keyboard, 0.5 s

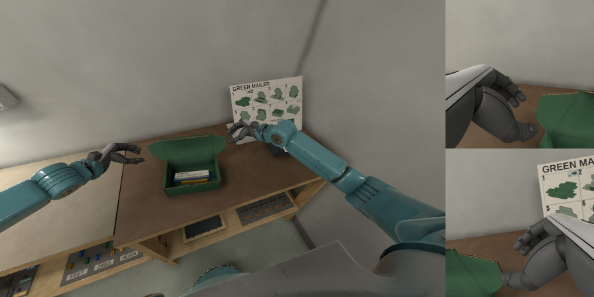R 34 425 468, -77 64 3, 4 0 100, 40, tips 15 19 124, 21 74 126, 4 74 125. L -317 425 364, 65 62 43, 55 0 -83, 40, tips 15 -19 124, 21 -74 125, 4 -74 126. Base. Head -16 47. Camera 585, 0 73 68, 100 0 0

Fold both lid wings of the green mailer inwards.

R> a5 r2 s15 e7 j1 x13 thumb 0 7 0 index 0 -9 -1 middle 0 -6 0 L> d10 r1 w33 e6 x11 thumb 1 -5 0 index 0 7 0 middle 0 8 -1
